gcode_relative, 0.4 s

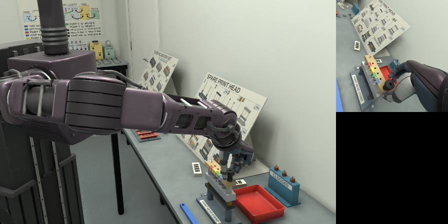R 498 66 155, -6 4 -100, 29 96 2, 32, tips 12 17 105, 20 62 105, 5 61 106, -8 33 55, -18 32 50. Base. Camera 676 -637 559, -42 85 -33, 90 43 -3

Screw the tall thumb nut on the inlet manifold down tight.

G91 G1 X-0.5 Y-0.1 Z-0.3 A0.1 B-0.4 C36.2 S31.9
